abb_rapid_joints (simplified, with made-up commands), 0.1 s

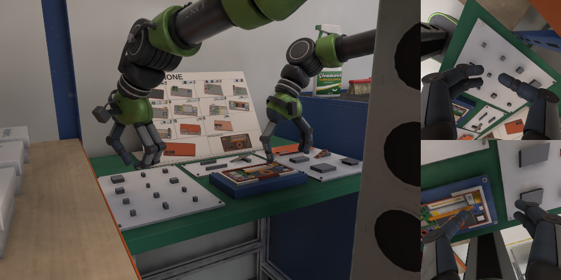R joints -24 -20 99 31 -64 111, 299 -88 61, -2 -13 -99, -13 -98 13, 81, tips 0 -50 146, 12 49 146, -12 49 146. L joints 16 -32 109 -14 -39 -159, 296 300 85, 0 0 -100, 87 49 0, 22, tips 0 20 130, 12 -19 131, -12 -19 131. Torso joints 824. Base. Camera -282 428 271, 87 -44 -23, -46 -89 -2
T_ROB_R: MoveAbsJ [-23.6,-20.5,99.2,30.6,-63.9,111.2], v10, fine, tool0;
T_ROB_R: g_MoveTo 81.2;
T_ROB_R: Set_thumb [0.0,-49.6,145.7];
T_ROB_R: Set_index [11.5,48.9,146.4];
T_ROB_R: Set_middle [-11.5,48.5,146.3];
T_ROB_L: MoveAbsJ [16.0,-31.7,108.9,-13.9,-38.8,-158.6], v10, fine, tool0;
T_ROB_L: g_MoveTo 22.3;
T_ROB_L: Set_thumb [0.0,20.3,129.7];
T_ROB_L: Set_index [11.5,-19.0,130.6];
T_ROB_L: Set_middle [-11.5,-19.2,130.5];
Set_torso [824.2];
Set_base [0.0,0.0,0.0];

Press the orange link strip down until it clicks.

T_ROB_R: MoveAbsJ [-20.4,-20.8,97.9,31.5,-64.3,107.4], v150, fine, tool0;
T_ROB_R: g_MoveTo 81.5;
T_ROB_R: Set_thumb [0.0,-49.5,145.8];
T_ROB_R: Set_index [11.5,48.8,146.3];
T_ROB_R: Set_middle [-11.5,48.9,146.3];
T_ROB_L: g_MoveTo 22.4;
T_ROB_L: Set_thumb [0.0,21.0,129.7];
T_ROB_L: Set_index [11.5,-19.1,130.5];
T_ROB_L: Set_middle [-11.5,-19.3,130.4];
